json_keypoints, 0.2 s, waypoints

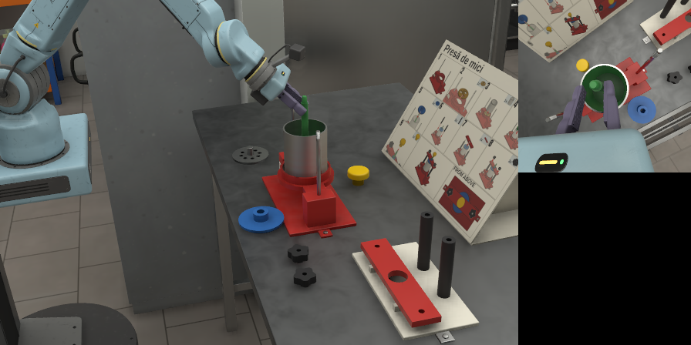R 629 -314 213, 67 -28 -69, -38 -92 1, 28. Base. Camera 301 -1507 736, 17 86 -47, 97 -22 -5
{"arm": {"points": [549.0, -280.3, 296.0, 638.5, -291.9, 213.3, 620.1, -336.4, 213.6]}, "base": [0.0, 0.0, 0.000]}

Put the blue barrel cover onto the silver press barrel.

{"arm": {"points": [538.9, -278.6, 309.3, 628.3, -290.1, 226.5, 609.9, -334.6, 226.9]}}
